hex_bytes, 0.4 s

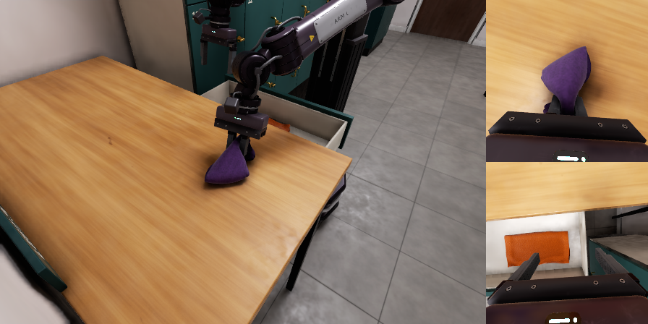R -85 355 875, -10 98 -14, -80 0 60, 110. L -13 411 453, -15 94 -31, -91 -1 42, 17. Base. Camera 1227, 1 68 73, 100 -2 0

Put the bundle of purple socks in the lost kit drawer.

80080080080080080000D7297614DC8007D781DEF5800800800
